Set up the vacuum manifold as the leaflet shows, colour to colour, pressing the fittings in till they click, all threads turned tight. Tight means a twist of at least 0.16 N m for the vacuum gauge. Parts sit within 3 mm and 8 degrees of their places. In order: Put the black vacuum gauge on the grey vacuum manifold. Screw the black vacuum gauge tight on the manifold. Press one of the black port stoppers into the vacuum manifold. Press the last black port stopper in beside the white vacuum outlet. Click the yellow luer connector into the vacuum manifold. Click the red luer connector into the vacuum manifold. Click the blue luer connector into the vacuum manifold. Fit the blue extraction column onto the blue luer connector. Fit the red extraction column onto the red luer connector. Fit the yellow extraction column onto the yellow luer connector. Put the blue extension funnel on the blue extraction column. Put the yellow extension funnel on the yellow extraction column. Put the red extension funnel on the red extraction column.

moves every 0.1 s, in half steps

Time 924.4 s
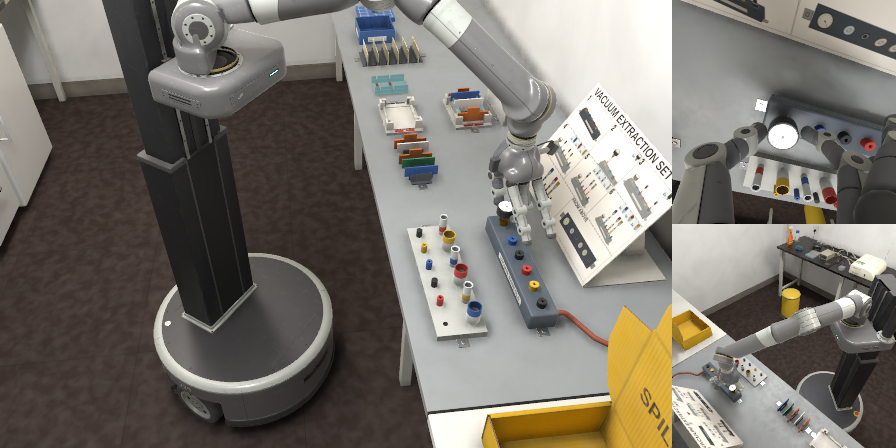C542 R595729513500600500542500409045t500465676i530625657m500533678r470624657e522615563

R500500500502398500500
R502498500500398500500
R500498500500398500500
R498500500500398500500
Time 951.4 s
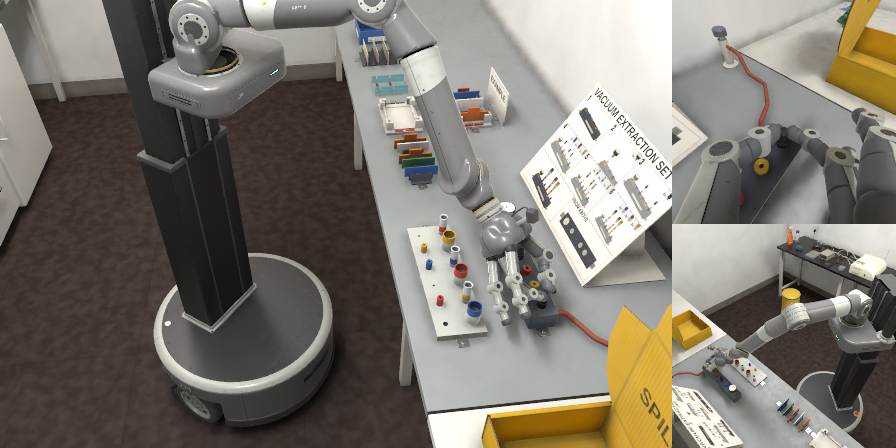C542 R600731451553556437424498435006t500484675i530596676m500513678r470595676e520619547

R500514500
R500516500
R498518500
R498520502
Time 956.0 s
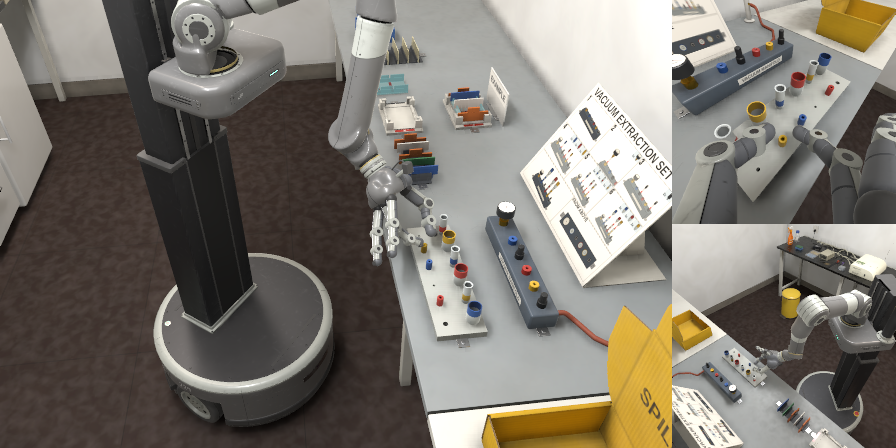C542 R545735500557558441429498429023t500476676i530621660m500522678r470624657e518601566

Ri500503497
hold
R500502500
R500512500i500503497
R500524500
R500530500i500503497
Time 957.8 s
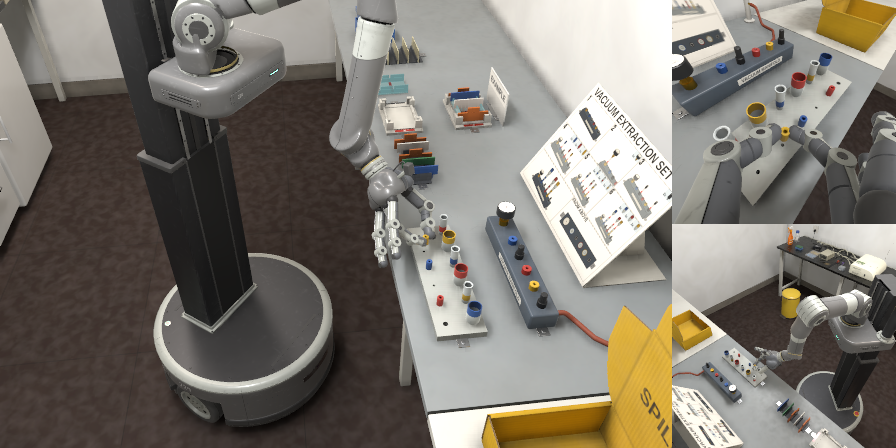C542 R546734499557558442429498429007t500485675i530615665m500515677r470615664e517600566

R551434464500496500500i500492505m500472486r500492505
R565444452500496500500i500492505r500492505
R574460446500496500500i500492505r500494504e485472478
R580470444500496500500i500492505r500494504e493490476
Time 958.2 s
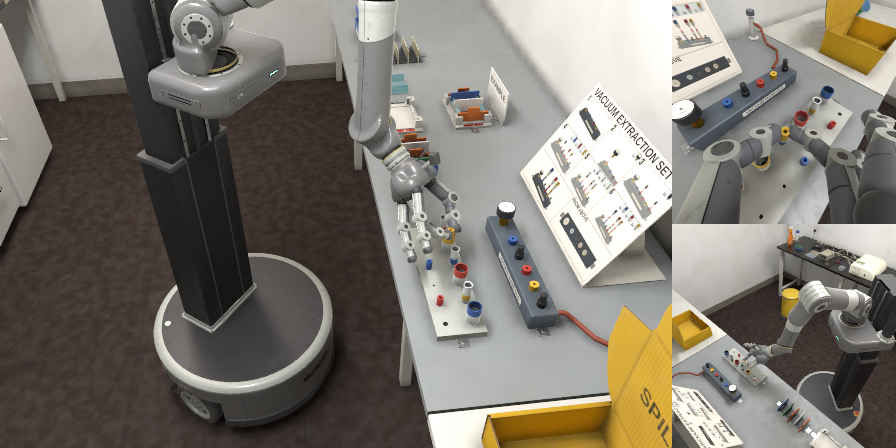C542 R560722489558558443431498427007t500485675i530605671m500515677r470606670e512590561

R580480442500494500500i500492504r500494504e499502470
R580488440500494500500r500493504e503514466
R580494440500496500500r500493504e505522464
R582500442500494500500i500496501r500494503e507530460
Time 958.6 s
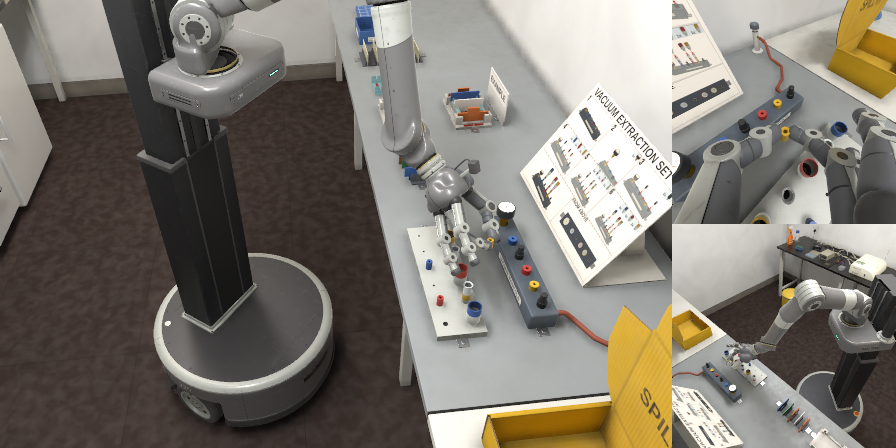C542 R578719476560558445434497425007t500485675i530597675m500515677r470599674e513592554

R580506444500494500500e509538458
R574514446500496500500e511546458
R565520454500496500500e511548462
R543520469e509540472
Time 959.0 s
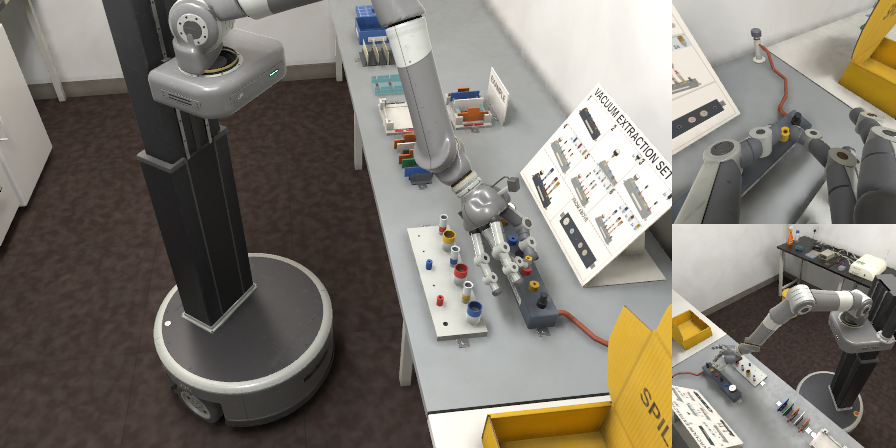C542 R595722465562558447437497423007t500485675i530594676m500515677r470595676e515602546

R520518485500498498500e506530484
R508514496
hold
R500502500
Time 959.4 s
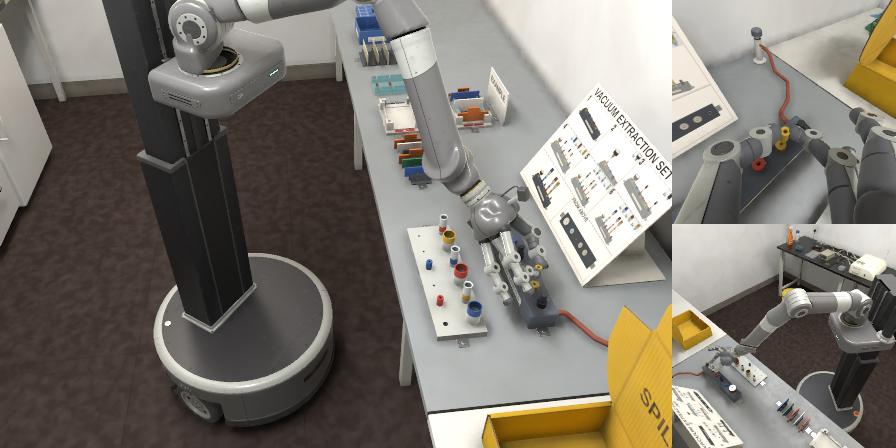C542 R598725462563558448437497422007t500485675i530594676m500515677r470595676e516606544

hold
hold
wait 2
R502510502t500524488i500502500m500460476r500501500
R504520504t500529484m500453469
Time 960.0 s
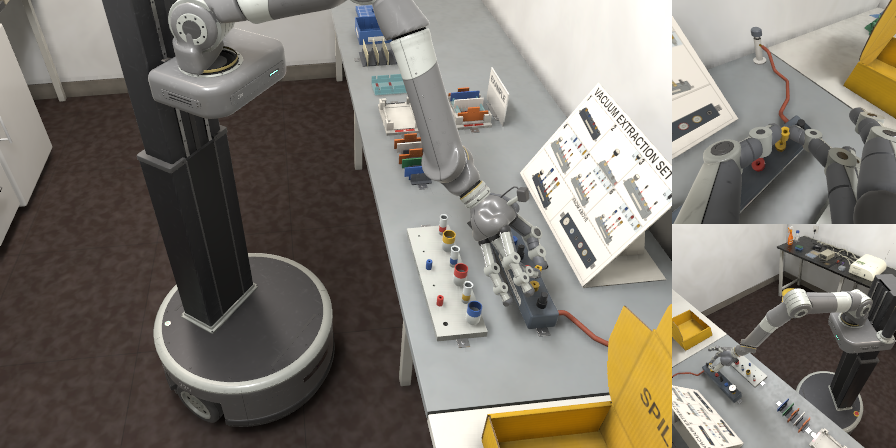C542 R598726462563558448437498422006t500485675i530594676m500515677r470595676e516606543

R504524504i500501500r500499500
R502520500t500530484i500499500m500453469r500499500
R498516500r500499500
R500512500
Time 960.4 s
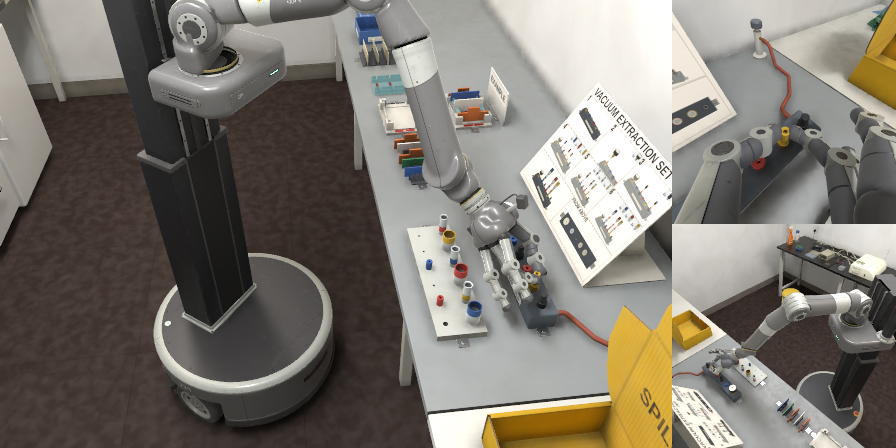C542 R598730463563558448437498422005t500486674i530595676m500515677r470595676e517610543

R500512500
R500516500
R498520502
R498522502502500502500
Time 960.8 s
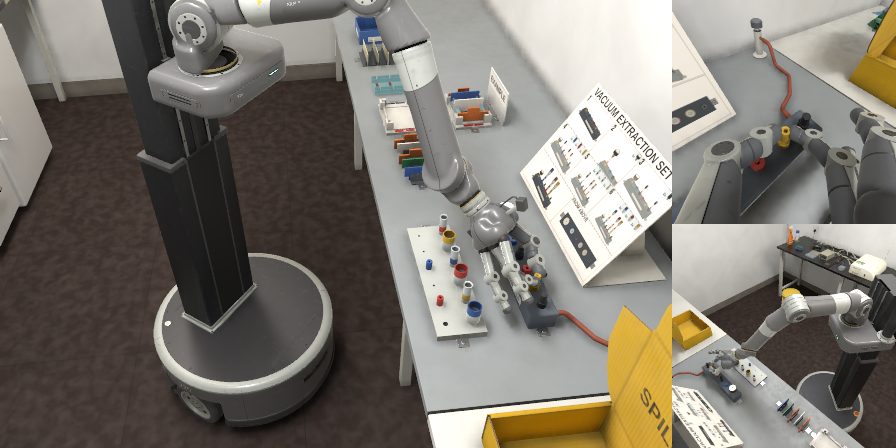C542 R599731463563557448438498422005t500486674i530595676m500515677r470595676e518612543

R496528502
R496530502
hold
R496528504
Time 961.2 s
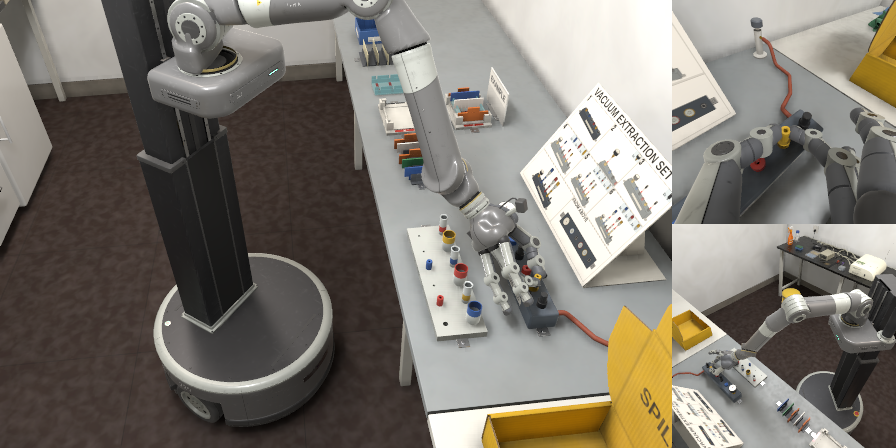C542 R599732463564556448438498422005t500486674i530595676m500515677r470595676e518613543

hold
hold
R494532506
R492536506
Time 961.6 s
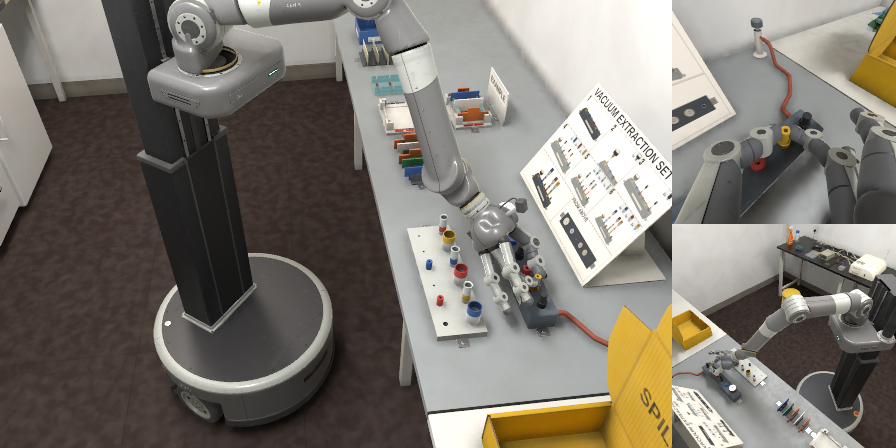C542 R599732463564556447438498422005t500486674i530595676m500515677r470595676e518613543

R492538506
R494532504
hold
hold
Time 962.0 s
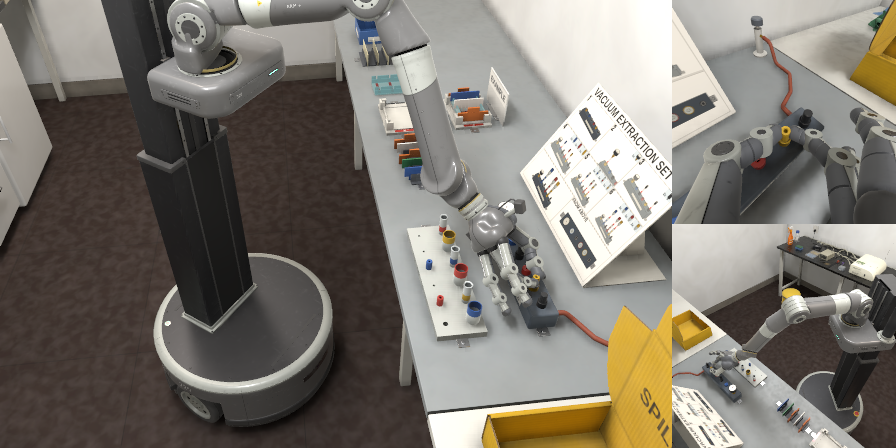C542 R599733463564556447438497422005t500486674i530595676m500515677r470595676e518614543

R496518504e502506500
R496506504e500494504
R496500504e498490502
R496494502e498490500
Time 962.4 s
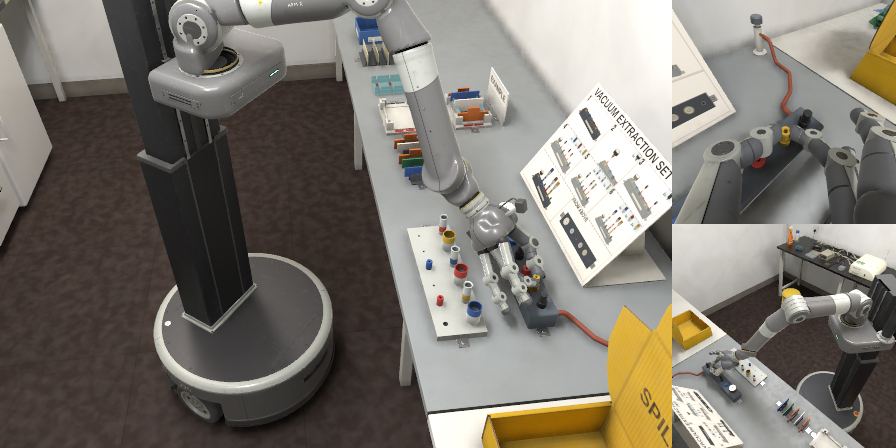C542 R599733463563558448438497422005t500486674i530595676m500515677r470595676e518613544

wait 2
Rt500530483m500453469
hold
Rt500523488m500463479
R498498502t500508497m500486495
R498502502t500499500m500501500
Rt500498500m500502500
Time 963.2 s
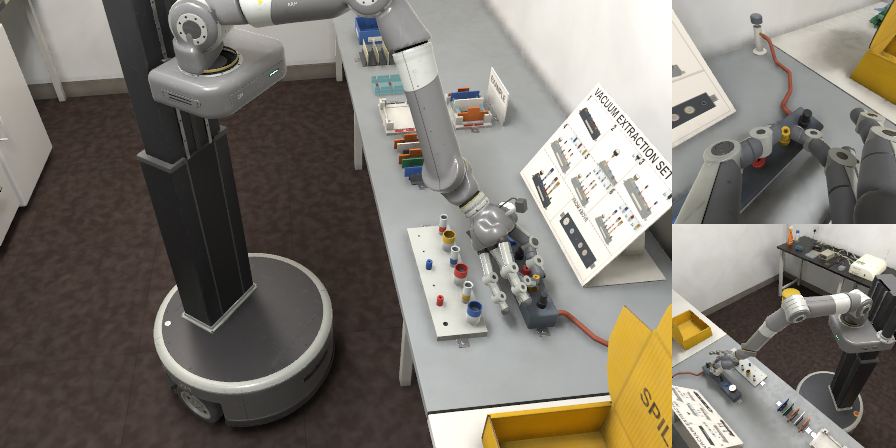C542 R598733463563558448438498422008t500485675i530595676m500516678r470595676e518612544

Rt500497500m500502499
Rt500496500m500503499
R500498500t500493500i500514493m500504499r500514492
R500488500t500494501i500517491m500504500r500520489
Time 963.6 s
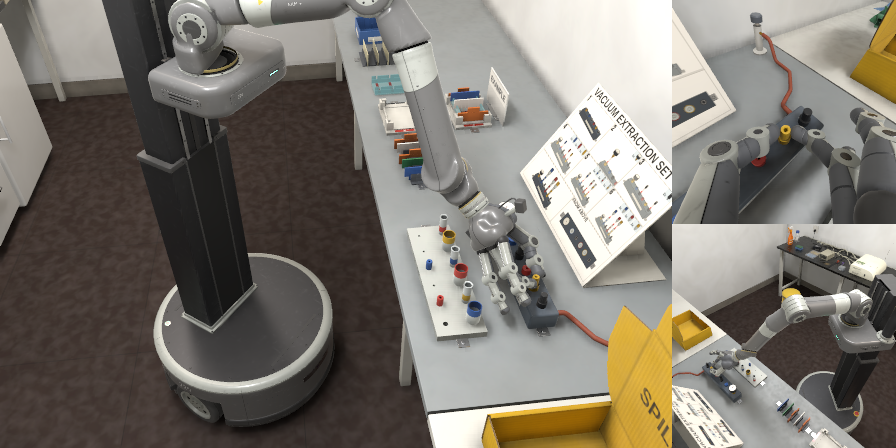C542 R598733463563558448438498422015t500481675i530597675m500520677r470597675e518612544

R498476500t500495501i500521488r500520488
R480464497i500518488m500501501r500517488
R456458497i500513490r500512491
R426464494
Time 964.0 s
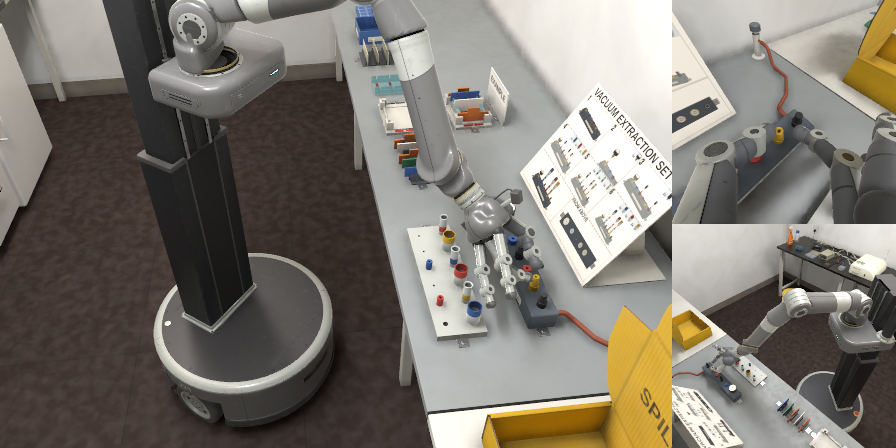C542 R593725463563558448437498422022t500477676i530621660m500522678r470620661e515604543

R404478493500500498500t500499500i500504496r500504496e475450481
R396494491r500501499
R394504491
R394516489500502500500
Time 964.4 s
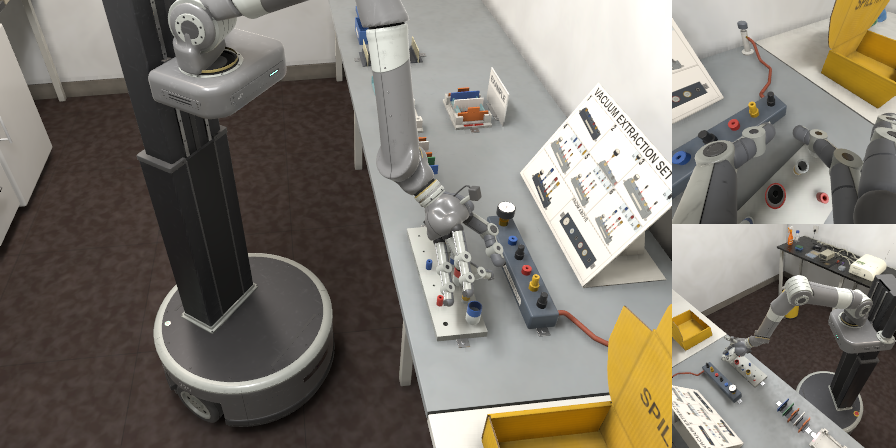C542 R571723461563557448437498422023t500476676i530621661m500522678r470621660e510595537

R398526491r500504496e489504466
R410540493
R426548496
R452544497r500504496
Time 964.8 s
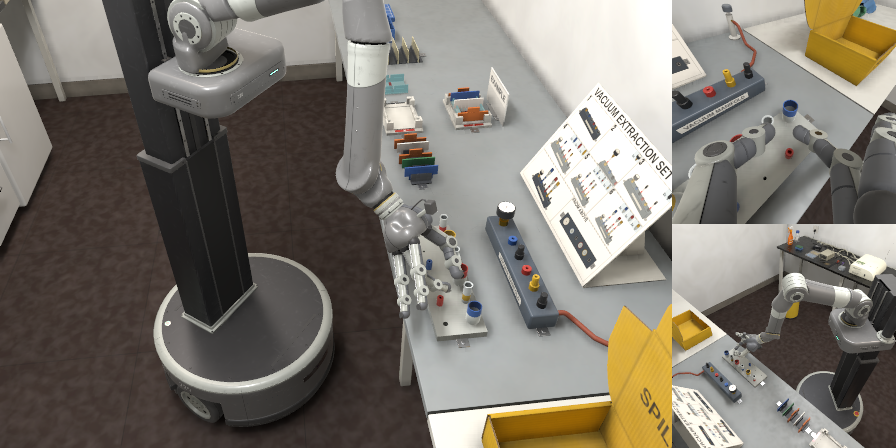C542 R552731460563557447437498423023t500476676i530621661m500522678r470622660e508598529

R478534497r500505496
R496518500
R500506500r500503497
hold
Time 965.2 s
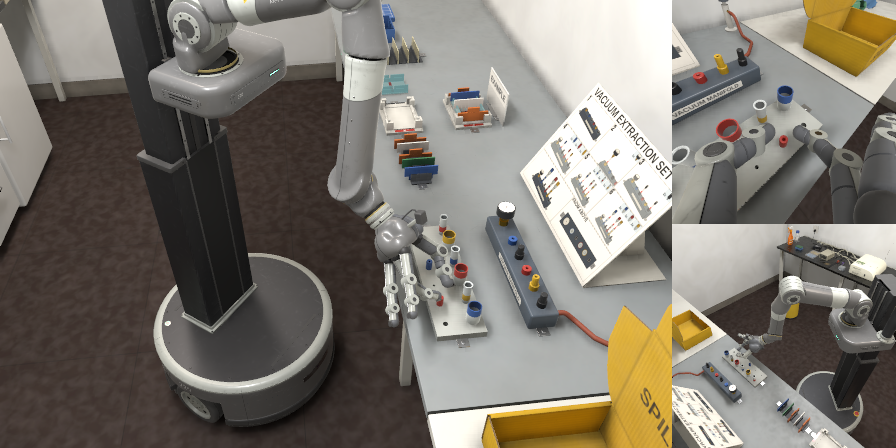C542 R549735460563557447437498422023t500476676i530621661m500522678r470625657e508602526

hold
R500500500
hold
hold
R498514500498500498500
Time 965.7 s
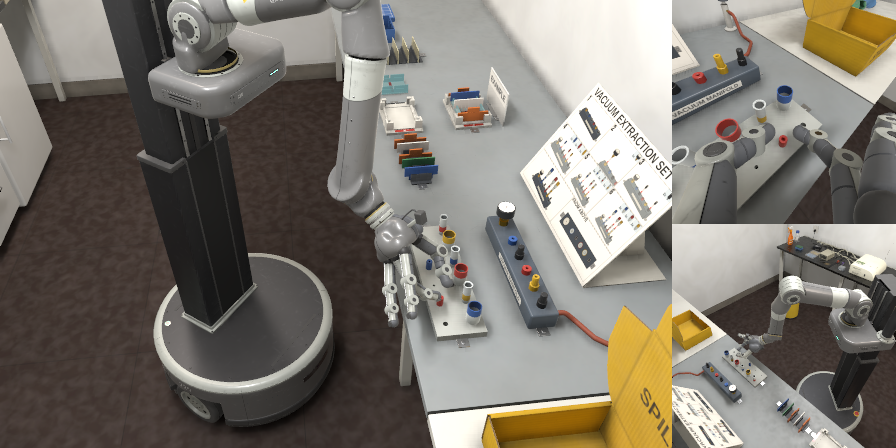C542 R549736459563557447437498423023t500476676i530621661m500522678r470625657e508602526

R498526500e510530498
R498530500
R502526502t500504500i500504496m500495500
R498520502500502500500t500505500
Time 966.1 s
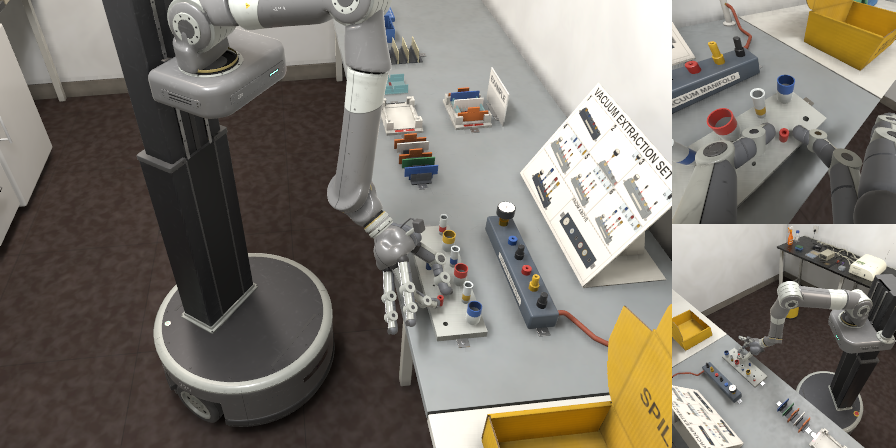C542 R549742460563556447437498423020t500477676i530620661m500520678r470625657e510608525

R500512500m500494500
Rt500505500m500494500
Rt500505500m500494500
Rt500505500m500494500
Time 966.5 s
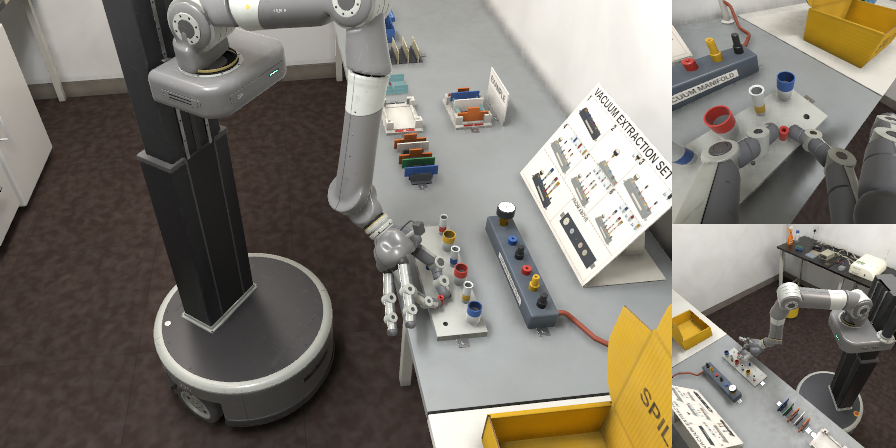C542 R549743460563556446436498423011t500482676i530620661m500516679r470625657e510610525

R500498500t500503499i500504496m500493497r500499501
R500490500t500510495i500501499m500482491r500493506
R500478500t500516492i500497502m500473485
R504460500t500519491i500494504m500473486r500493506
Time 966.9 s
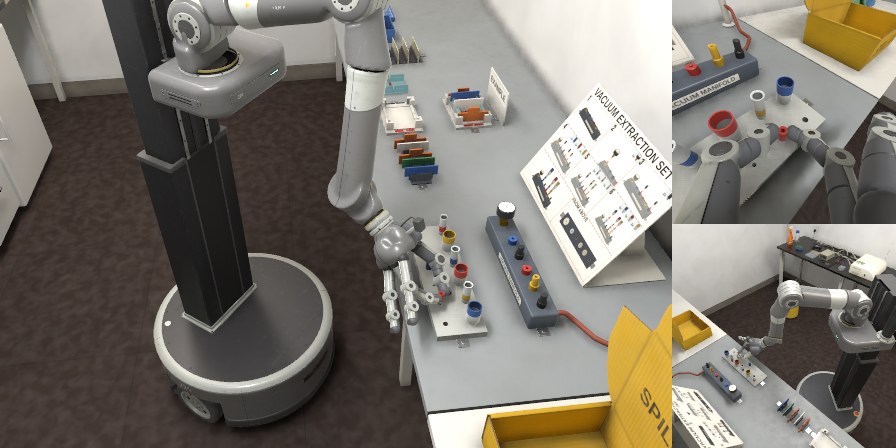C542 R549739460563556446436498423007t500482676i530615665m500512677r470619661e510607526

R510446504500502500500i500494505m500474487r500492506e493450524
R530434509500506500500i500497502r500492506e499442546
R551430518500512500500i500499501r500492506
R571440522500516500500r500492505
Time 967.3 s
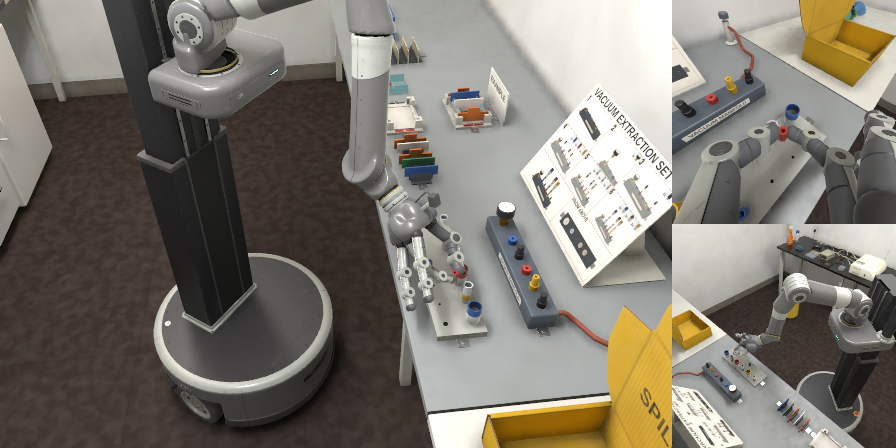C542 R557725462560556443431498427007t500482675i530610669m500512677r470611668e509595534

R585456527500518502500i500496502r500492505
R593470529500520502500i500498501r500492505e529504599
R597482531500522500500i500498501r500492505
R597494533498522500500i500496502
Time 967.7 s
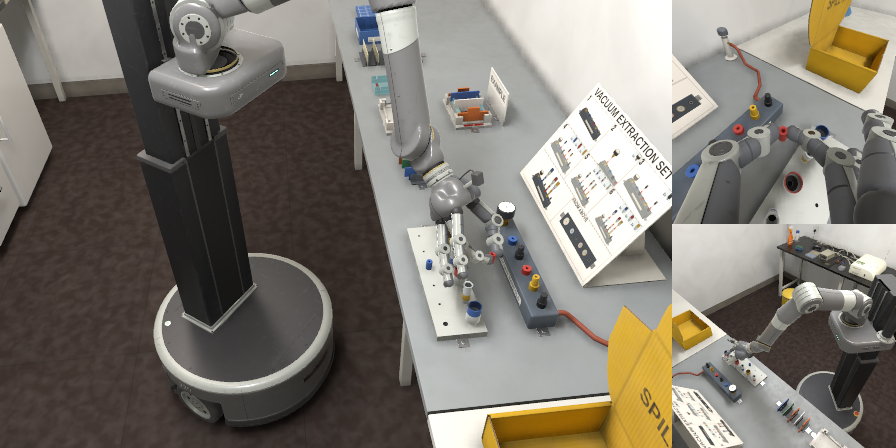C542 R577719468550557435421498438007t500482675i530607671m500512677r470602674e514594554

R593502531498522500500
R573508524498516500500i500495503r500499500
R551510518498512500500i500495503m500475488
R534512509498510500500
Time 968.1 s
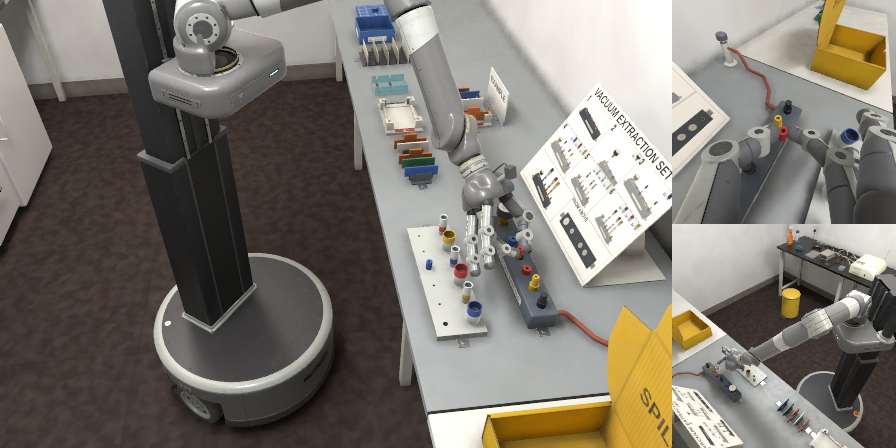C542 R591721472542557429415498448007t500482675i530601674m500512677r470599675e520610575

R534514511500508500500t500519491i500498501r500498501e507606592
R528516507500506500500
R524514511
R514508506498502500500e486604556
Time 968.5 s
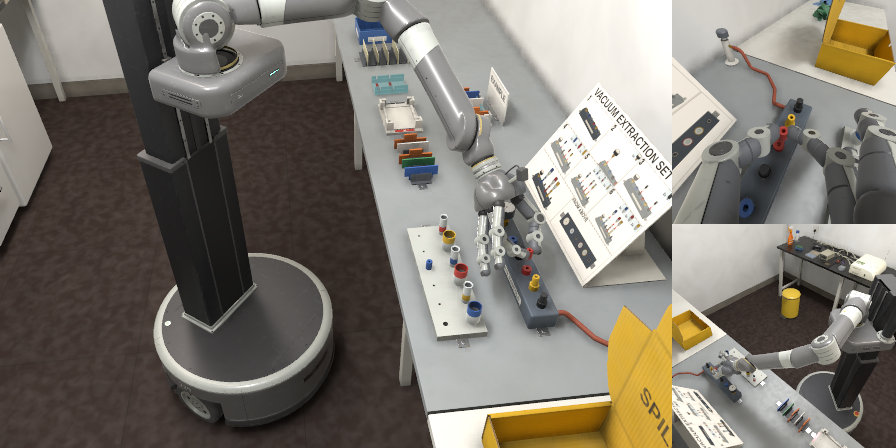C542 R597724475539557428413498451007t500483675i530600675m500513677r470597676e520633592

R506504504i500499500r500499500e491564530
R502502502e496522510
Re500504500
R498502498i500497501r500498500
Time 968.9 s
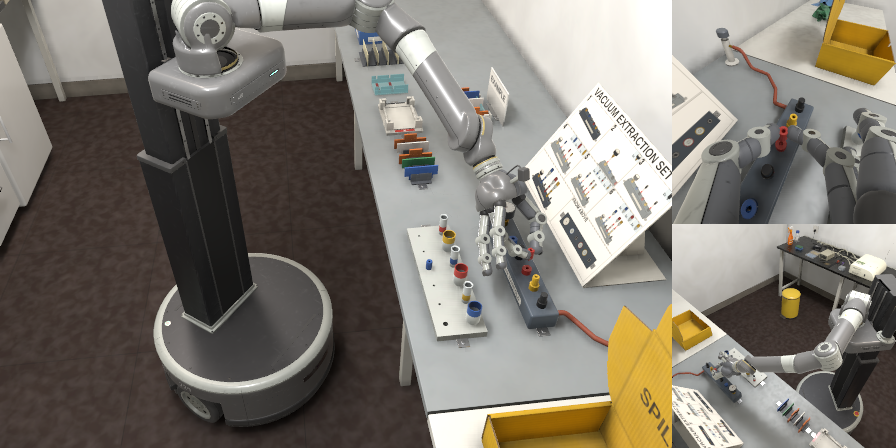C542 R597725475539557427413498452007t500483675i530598675m500513677r470596676e519641597

hold
hold
R500510500t500522489m500469484r500501500
R500520498t500531483m500457473
R500524498t500532482m500455471
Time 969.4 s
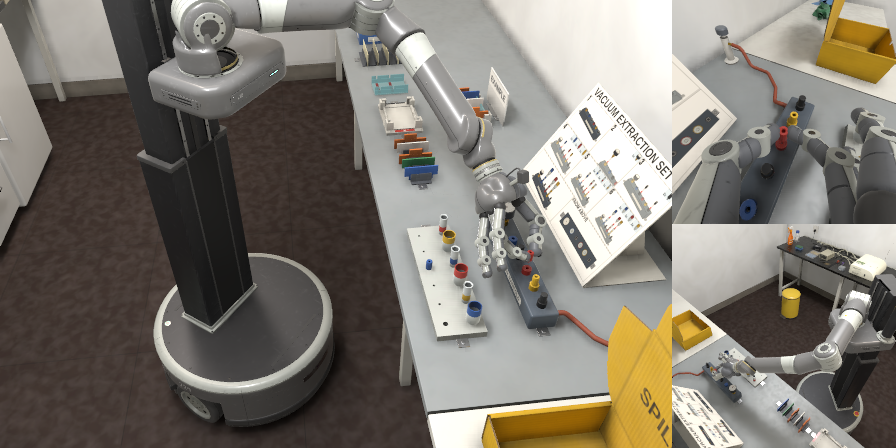C542 R597727475539557427413498452006t500483675i530596676m500513677r470595676e519643596

R500520500i500499500
R500516500r500499500
R500512500
R498514500
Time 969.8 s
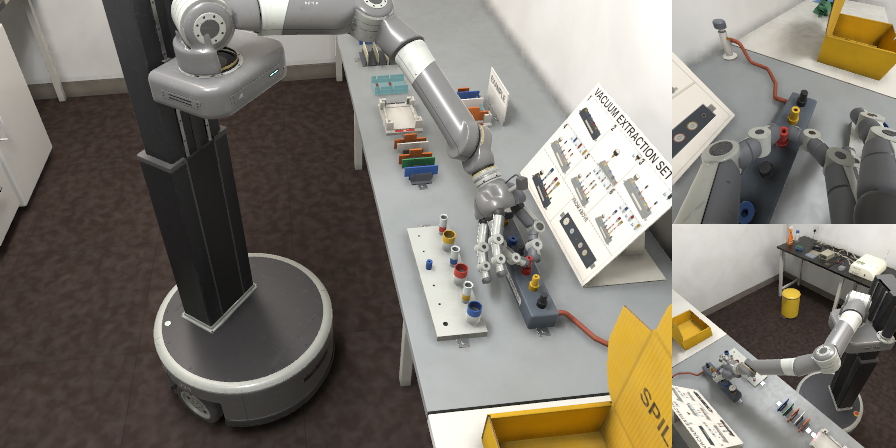C542 R598731475539556427413498451005t500484675i530595676m500513677r470595676e518647596

R498518500
R498522500
R498528500
R498532500
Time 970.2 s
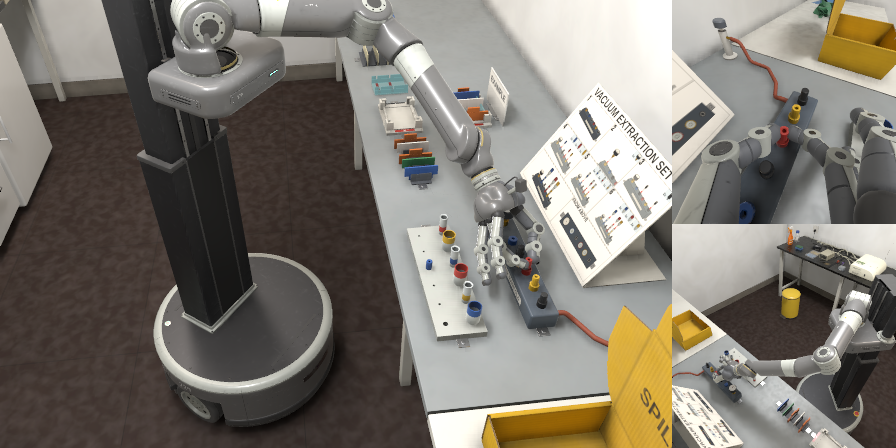C542 R598732475539555427413498451005t500484674i530595676m500513677r470594676e518650596

R496536502t500530484m500454469
R496530500
hold
hold
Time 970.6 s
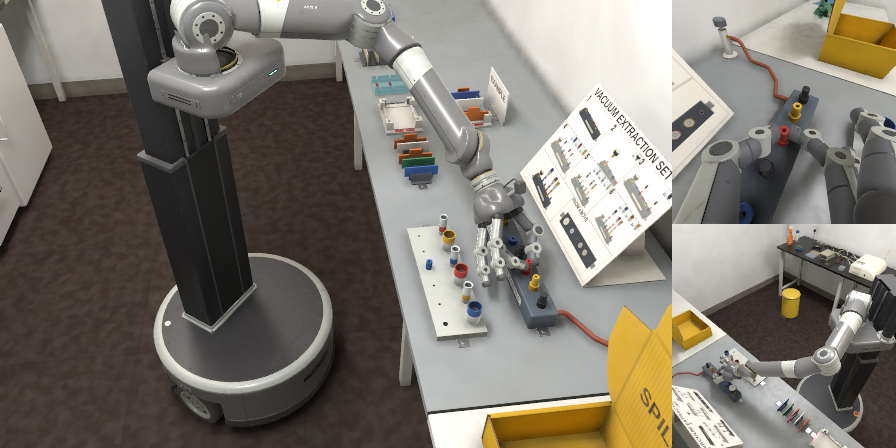C542 R598733475540555426413498451005t500484674i530595676m500513677r470595676e518651596

R496516500
R498504500
R498498500
R498494500
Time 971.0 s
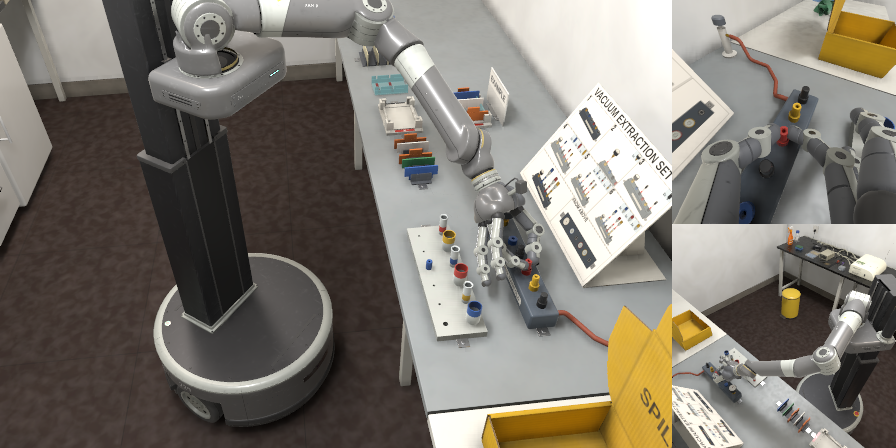C542 R598733475539556427413498451005t500484675i530595676m500513677r470595676e518649596

hold
hold
hold
R498496500e506480490
hold
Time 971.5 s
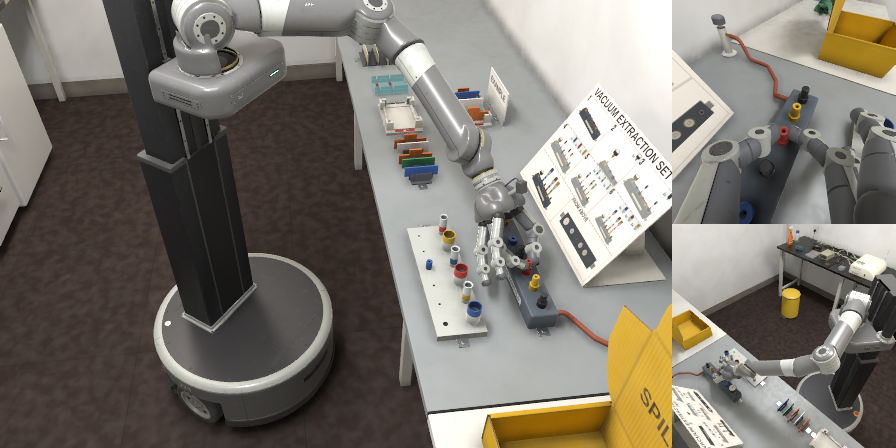C542 R598733475539557427413498451005t500484675i530595676m500513677r470595676e519647595

hold
Re504478492
Rt500521490m500468483
R498500500t500505498m500492497
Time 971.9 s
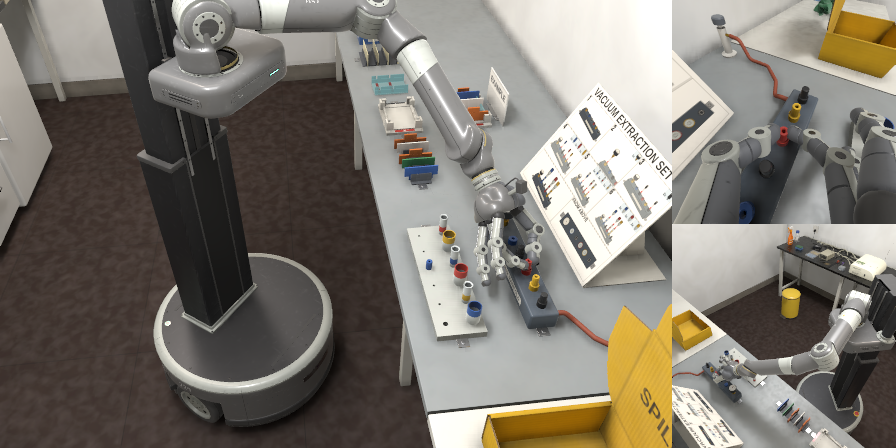C542 R598733475539557427413498451006t500484675i530595676m500513677r470595676e519644593

R500502500t500499500m500501500
R500502500t500498500m500502500
Rt500497500m500503500
Rt500495500i500504498m500505500r500504498
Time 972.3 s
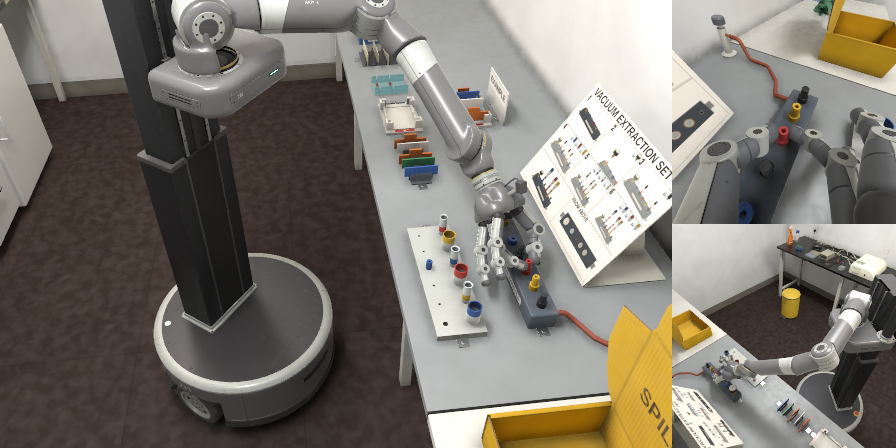C542 R598733475539556427413498452011t500481675i530595676m500515677r470595676e519644594

R500498500t500494500i500516491m500507500r500517491
R500488500i500520489m500505500r500520489
R496476500t500498501i500517490r500517490
R484464504500496500500i500513491r500514490
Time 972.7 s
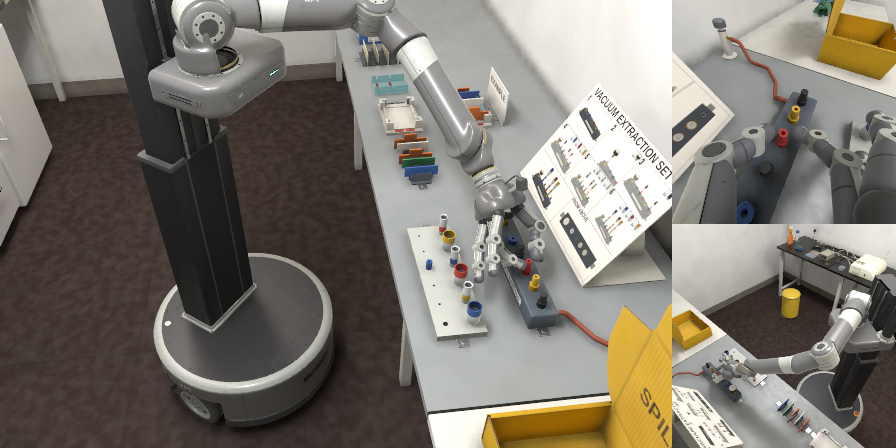C542 R597730475539556427413498452022t500476675i530613666m500521677r470613666e520641594

R468460505500494500500i500511492m500501501r500511491
R456466507500492500500i500509493r500509493e502370448
R448478510502490500500e494390450
R448482512502488500500e489410454
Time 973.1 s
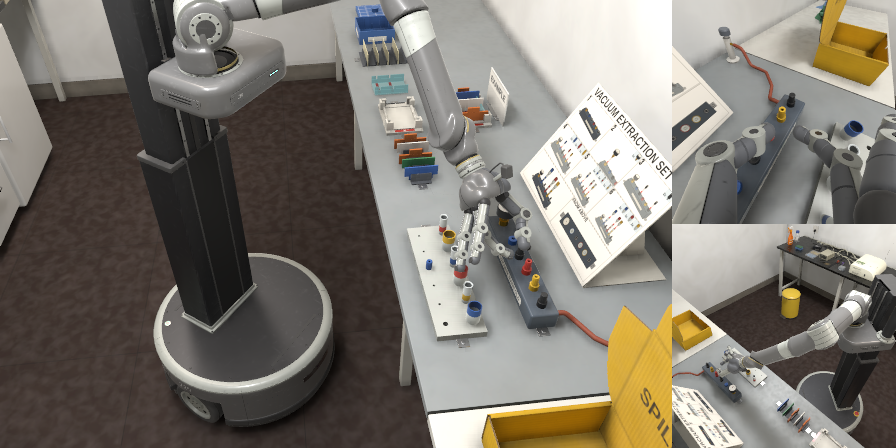C542 R588723476543556430416498446023t500476676i530623659m500522678r470624657e520615584

R432486514502486502500i500502498e484410445
R411492517502482502500e478410435
R401498519502480500500e478428433
R401506519502480500500e482450439
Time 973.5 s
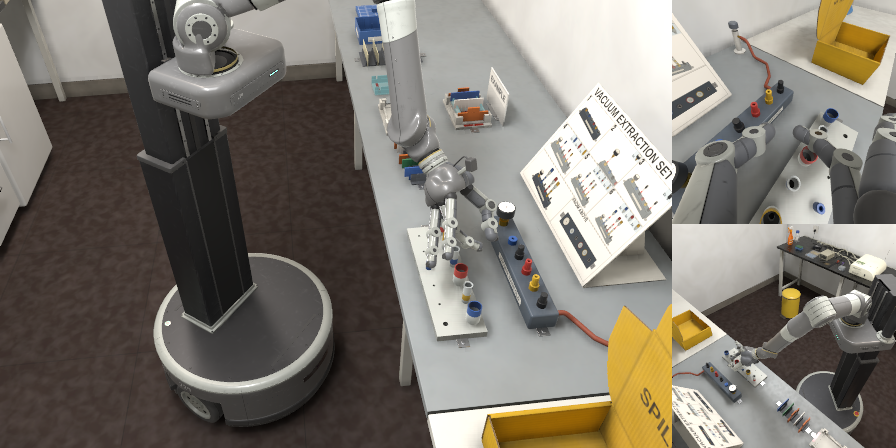C542 R571721481552557436424497435023t500476676i530622660m500522678r470625657e516597572

R405520519502480502500e490476444
R407532519502480502500e500500448
R419544516502484500500e509526454
R436556510502488500500e515546458
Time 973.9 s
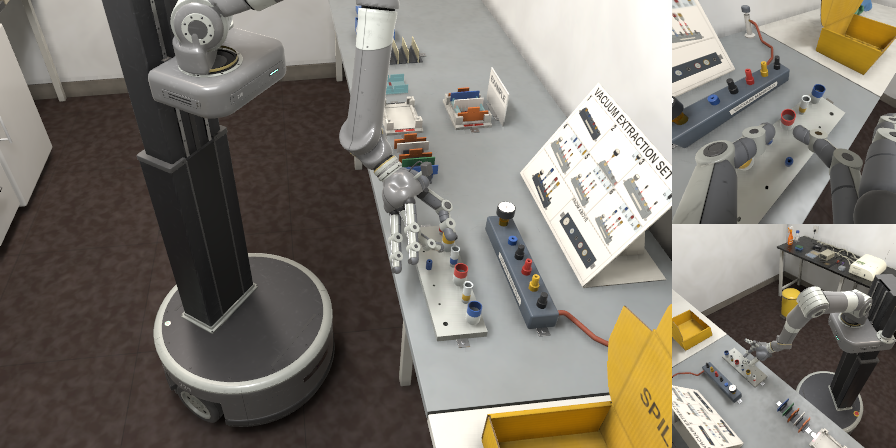C542 R552727486560558445434498425023t500476676i530622660m500522678r470624657e515596561

R462552505502492500500e515548470
R482536499500496500500
R494520498
hold
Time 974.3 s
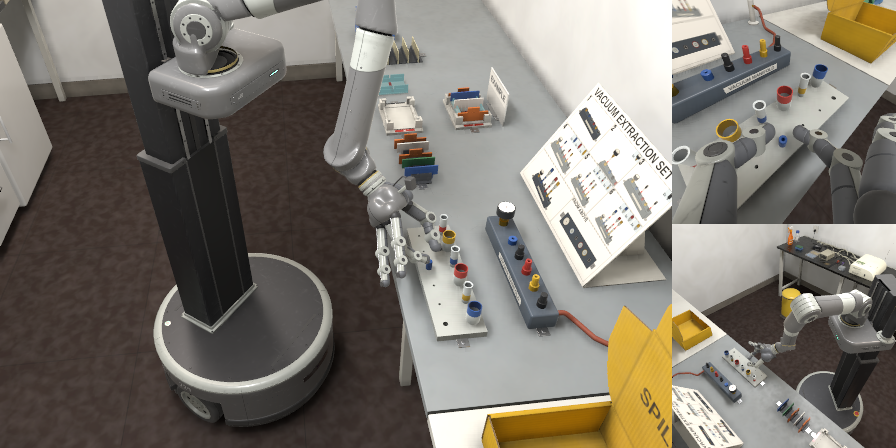C542 R546735486563558448437498422023t500476676i530622660m500522678r470624657e518604557

R500500500
hold
hold
R500514500
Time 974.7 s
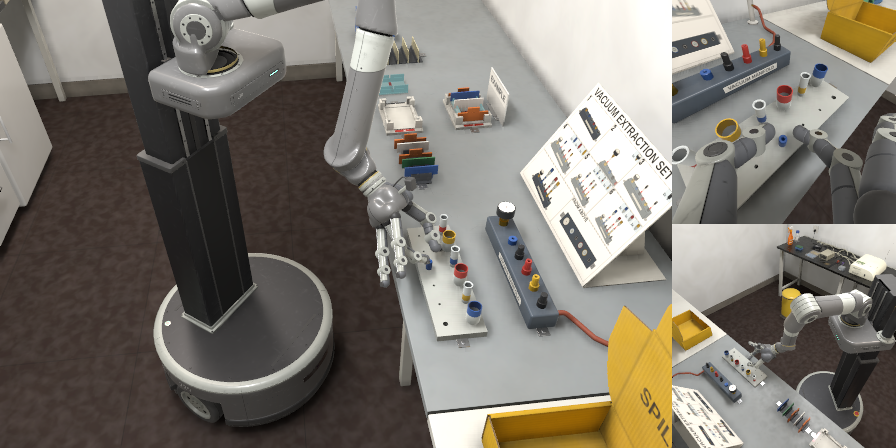C542 R546735486562558448437498423023t500476676i530622660m500522678r470624657e518604557

R498526500
R498530500
R500526500t500505500m500495500
R500518500m500494500
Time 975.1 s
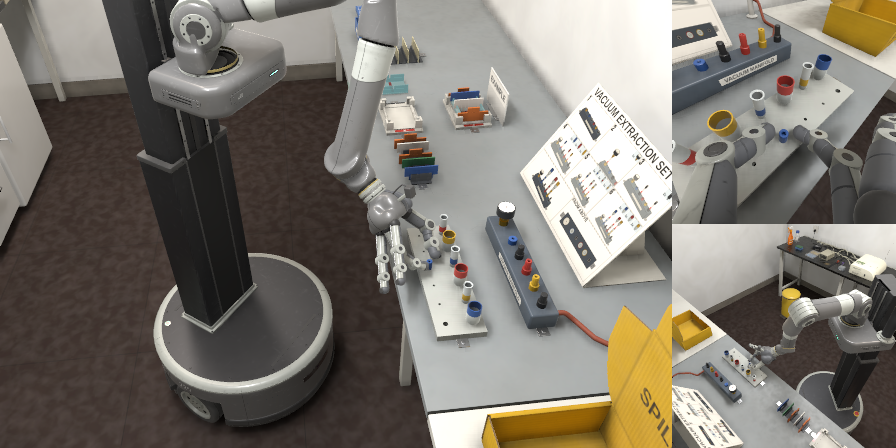C542 R546741486562558448437498423022t500476676i530622660m500522678r470624657e519609556

R498512500t500506500
R500506500t500506500m500494500e504506508
Rt500506500m500494500e502502510
Rt500501499m500498499
